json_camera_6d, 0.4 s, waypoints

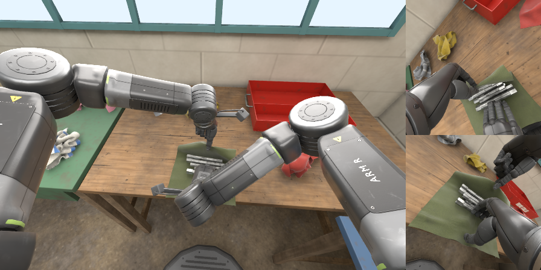R -4 174 587, 3 57 82, 20 -81 55, 55, tips 15 12 124, 21 82 125, 4 82 125, -13 82 122, -28 84 109. L 22 39 596, -5 85 52, -16 50 -85, 0, tips 14 -42 125, 16 -55 126, 6 -45 62, -10 -43 56, -22 -42 51. Base. Head 4 46. Camera 1377, 0 -66 -75
{"right": {"position": [-0.004, 0.174, 0.587], "rotation": [-0.979, -0.151, 0.139, 0.203, -0.809, 0.552], "gripper": 0.055, "thumb": [0.015, 0.012, 0.124], "index": [0.021, 0.082, 0.125], "middle": [0.004, 0.082, 0.125], "ring": [-0.013, 0.082, 0.122], "little": [-0.028, 0.084, 0.109]}, "left": {"position": [0.022, 0.039, 0.596], "rotation": [0.985, 0.123, -0.118, -0.164, 0.504, -0.848], "gripper": 0.000, "thumb": [0.014, -0.042, 0.125], "index": [0.016, -0.055, 0.126], "middle": [0.006, -0.045, 0.062], "ring": [-0.010, -0.043, 0.056], "little": [-0.022, -0.042, 0.051]}, "base": [0.000, 0.000, 0.000], "head": [0.070, 0.804]}

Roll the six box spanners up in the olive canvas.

{"right": {"position": [-0.004, 0.172, 0.588], "rotation": [-0.979, -0.154, 0.136, 0.204, -0.820, 0.534], "gripper": 0.048, "thumb": [0.016, 0.018, 0.124], "index": [0.021, 0.079, 0.125], "middle": [0.004, 0.080, 0.125], "ring": [-0.013, 0.080, 0.122], "little": [-0.028, 0.082, 0.109]}, "left": {"position": [0.022, 0.039, 0.592], "rotation": [0.985, 0.122, -0.119, -0.164, 0.496, -0.853], "gripper": 0.000, "thumb": [0.021, -0.084, 0.100], "index": [0.025, -0.016, 0.101], "middle": [0.006, -0.045, 0.063], "ring": [-0.010, -0.043, 0.056], "little": [-0.021, -0.041, 0.051]}, "base": [0.000, 0.000, 0.000], "head": [0.072, 0.804]}
